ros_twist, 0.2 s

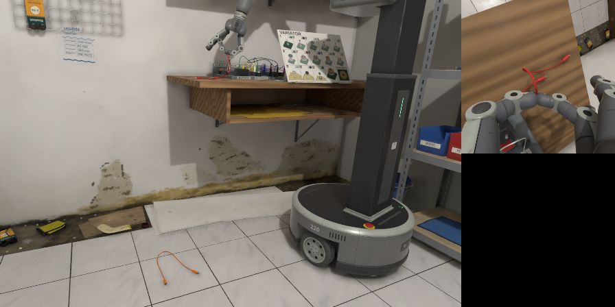R 571 404 993, 16 28 -95, 62 71 32, 0, tips 0 -13 159, 30 97 175, 0 6 162, -30 98 175. Base. Camera -717 1423 928, 74 -61 -28, -63 -78 3

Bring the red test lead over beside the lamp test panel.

twist: {linear: {x: -0.045, y: -0.099, z: -0.100}, angular: {x: -0.17, y: 0.15, z: -0.01}}
gripper: {position: 0.000}
thumb: {thumb_x: 0.000, thumb_y: 0.000, thumb_z: 0.000}
index: {index_x: 0.000, index_y: 0.000, index_z: 0.000}
middle: {middle_x: 0.000, middle_y: 0.000, middle_z: 0.000}
ring: {ring_x: 0.000, ring_y: 0.000, ring_z: 0.000}
cmd_vel: {linear: {x: 0.000, y: 0.000}, angular: {z: 0.00}}
